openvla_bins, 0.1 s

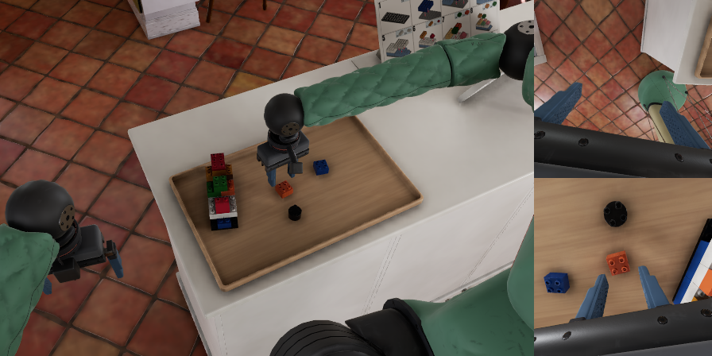R 35 -4 1211, -1 60 80, -86 39 -31, 44. L -316 172 872, -1 60 80, 97 -20 16, 110. Base. Camera 1033, 1 -60 -80

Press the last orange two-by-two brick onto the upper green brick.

130 129 129 128 126 126 101 128 128 128 128 128 128 255 128 128 128
